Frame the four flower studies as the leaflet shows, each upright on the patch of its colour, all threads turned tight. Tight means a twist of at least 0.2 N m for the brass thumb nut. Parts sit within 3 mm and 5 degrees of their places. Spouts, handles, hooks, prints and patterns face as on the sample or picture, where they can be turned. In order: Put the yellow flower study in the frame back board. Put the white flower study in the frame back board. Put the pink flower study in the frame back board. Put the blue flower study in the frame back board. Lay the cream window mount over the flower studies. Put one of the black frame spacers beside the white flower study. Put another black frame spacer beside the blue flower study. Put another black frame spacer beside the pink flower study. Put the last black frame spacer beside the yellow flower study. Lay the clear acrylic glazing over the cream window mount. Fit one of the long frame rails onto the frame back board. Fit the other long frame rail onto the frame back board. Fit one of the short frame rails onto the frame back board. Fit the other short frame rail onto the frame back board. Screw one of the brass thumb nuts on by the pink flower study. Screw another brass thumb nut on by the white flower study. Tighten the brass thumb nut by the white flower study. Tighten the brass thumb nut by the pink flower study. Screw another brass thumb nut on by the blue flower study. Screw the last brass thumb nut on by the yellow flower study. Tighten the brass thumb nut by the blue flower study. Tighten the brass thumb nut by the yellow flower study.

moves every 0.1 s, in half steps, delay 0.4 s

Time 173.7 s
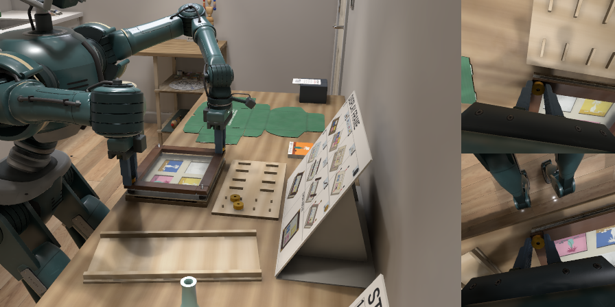C523 R435630517501600500541500591024e450561445 L490630567500600500461500408024e466549633

R500500500500602500500 L500502498500602500500
R500500500500602500500 L500502500500602500500
R500500500500598500500 L500502500500600502500
R500500500500584498500 L500502500500586502500e500500500
R500500500500568498500 L500500498500570500500
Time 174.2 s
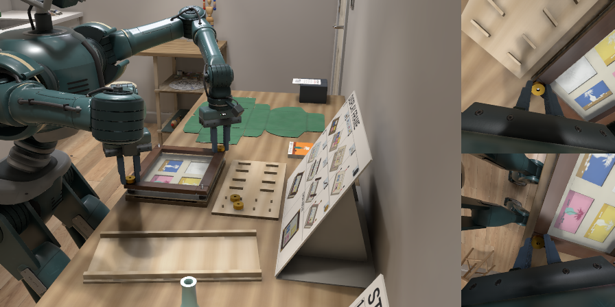C523 R435630517500600500596500529024e450562444 L490630567501600500405501470024e467550634

R500500500500564500500e500500500 L500500498500562500500
R500500500500562500500 L500500498500560500500
R500500500500560500500 L500500500498562500500
R500500500500558500500 L500500500498560502500
R500500500500544500500 L500500500500546500500
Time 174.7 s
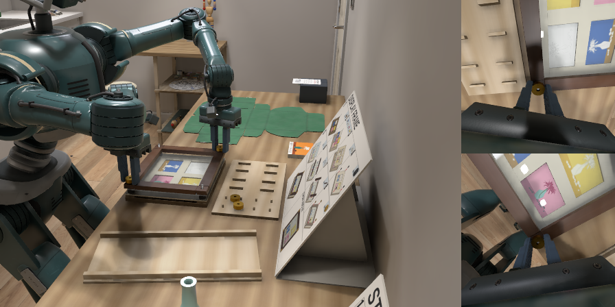C523 R435630517501600500586499449024e450565444 L490630567501600500414500551024e467551634

R500500500500486500500 L500500500500486500500
hold
hold
hold
hold
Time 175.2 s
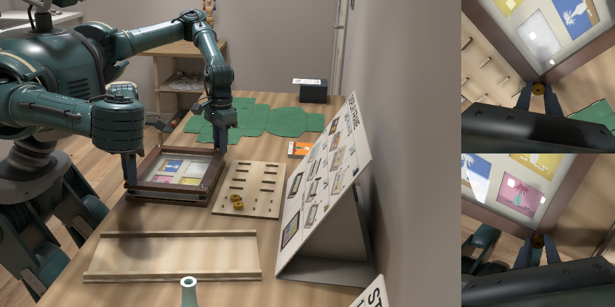C523 R435630517501600500549499413024e450566444 L490630567500600500451500587024e467552635

R500500500500524500500 L500500500500524500500
R500500500500544500500 L500500500500544500500
R500500500500534500500 L500500500500534500500
L500500500500514500500
R500500500500504500500
hold
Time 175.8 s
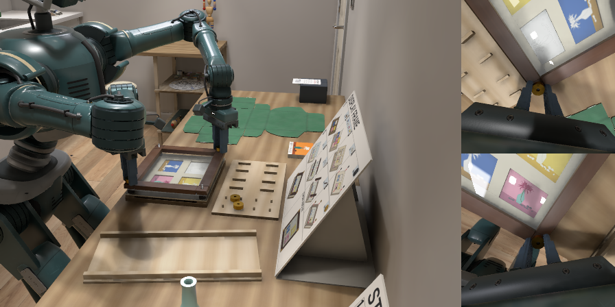C523 R435630517501600500555499416023e450566444 L490630567500600500445500583023e467553635

L500500500500506500500
L500500500500516500500
L500500500500524500500e500494498
L500500500500518500500
L500500500500508500500
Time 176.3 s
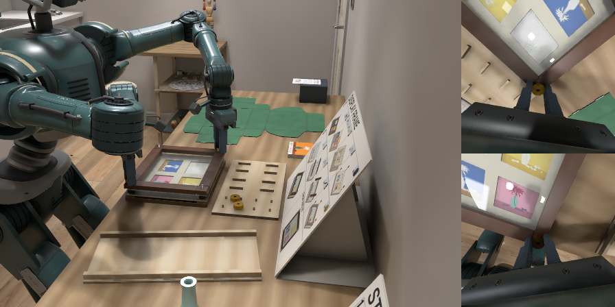C523 R435630517501600500542499409023e450567444 L490630567500600500457500590023e467553635

hold
hold
R500500500500502500510 L500500500500502500510
R500500500500502500509 L500500500500502500508
hold
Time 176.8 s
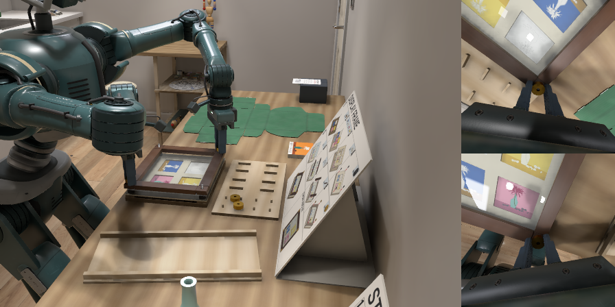C523 R435630517501600500542499409023e450567444 L490630567500600500468500595024e467552635

hold
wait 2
R502480498 L500478498500498500500
R504460489 L501458492500490500500
R521456464 L505458469500460498500
R537464438e446472427 L511472442500426500500
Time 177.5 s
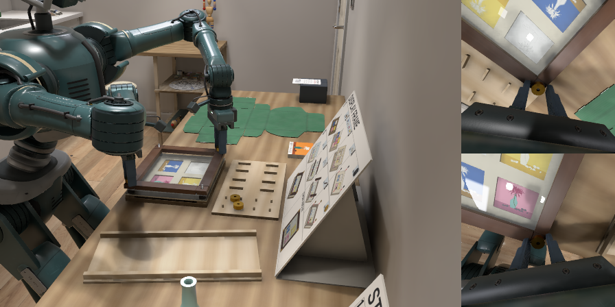C523 R435630517501600500541499409032e450567444 L490630567500600500469500595032e467552635

R546480420e430482416 L515486427500410500500e529480429
R549492413 L515496425500404500500
R549496411 L515500425500402500500
R549498413 L515502425500404500500
R549496411 L514500423500402500500
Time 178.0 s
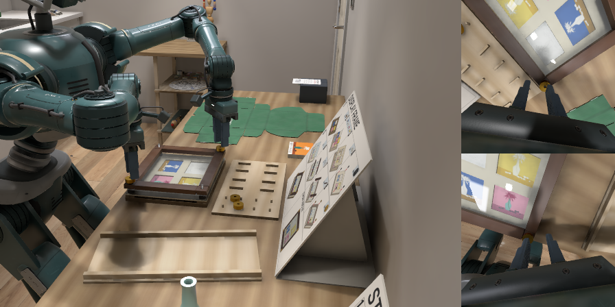C523 R440622509501600500541499409032e443561435 L491622560501600500442501582032e468549630

R549496413 L515500425500404498500e510490422
R549496413 L515500425500404498500e506490422
R549498413 L515500425500402498500e502494423
R550498415 L515500425500402500500e500502421
R545498422 L515502425498404500500e496504422
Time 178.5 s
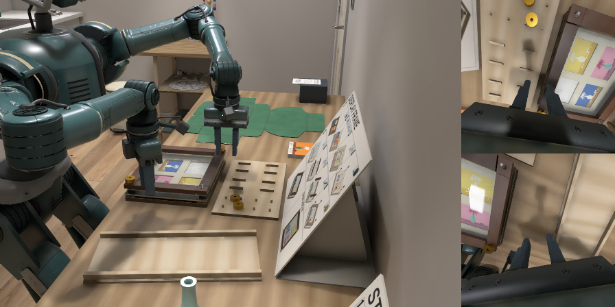C523 R453620485500600500541500409032e423562416 L495622539500600500400500505032e475546609

R533496442 L512516433498412498500
R520498462 L511530444500426498500
R510500484 L507534467500456500500
R503500495 L502532488
L500522500500498498500
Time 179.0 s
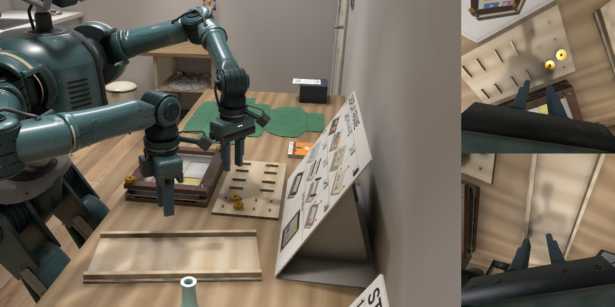C523 R467619461500600500541500409032e411563410 L500622517500600500442500419032e475546583

hold
L500500500
hold
L500502500
L496514501
